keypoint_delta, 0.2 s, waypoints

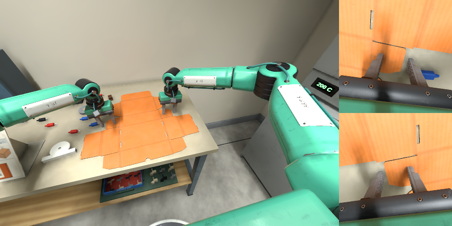R -3 511 552, -8 100 -2, -96 -8 -28, 49. L -312 512 465, 8 100 2, -96 8 -28, 50. Base. Camera 528, 0 69 73, 100 0 0

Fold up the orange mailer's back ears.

R501506499500499501500499501 L501506499500499501500499501 B500500500
